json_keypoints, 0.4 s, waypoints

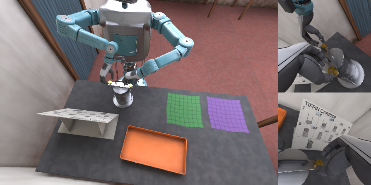R 490 -59 258, 0 11 -99, 79 -61 -7, 33, tips 15 22 124, 21 70 125, 4 71 125. L 495 89 258, -1 -8 -100, -5 100 -8, 32, tips 15 -23 124, 21 -70 125, 4 -71 125. Base. Camera 988 185 965, -51 -4 -86, -10 99 2
{"right": {"points": [490.1, -72.0, 377.6, 468.8, -42.9, 260.1, 510.8, -75.6, 256.5], "thumb": [15.1, 22.3, 124.5], "index": [21.5, 70.2, 125.5], "middle": [3.7, 71.1, 125.2]}, "left": {"points": [496.1, 98.5, 377.5, 493.5, 115.0, 255.8, 496.2, 62.8, 260.0], "thumb": [15.2, -23.2, 124.0], "index": [21.2, -70.4, 124.9], "middle": [3.7, -70.8, 125.3]}, "base": [0.0, 0.0, 0.000]}

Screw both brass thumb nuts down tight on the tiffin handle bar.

{"right": {"points": [489.3, -71.2, 377.3, 462.0, -59.2, 258.0, 515.6, -58.2, 257.9], "thumb": [15.3, 22.0, 124.5], "index": [21.5, 71.5, 125.7], "middle": [3.7, 70.5, 125.2]}, "left": {"points": [496.4, 99.3, 377.5, 476.6, 107.3, 256.5, 512.2, 68.6, 259.6], "thumb": [15.4, -23.4, 124.0], "index": [21.2, -70.6, 124.9], "middle": [3.7, -71.1, 125.2]}, "base": [0.1, -0.1, 0.000]}
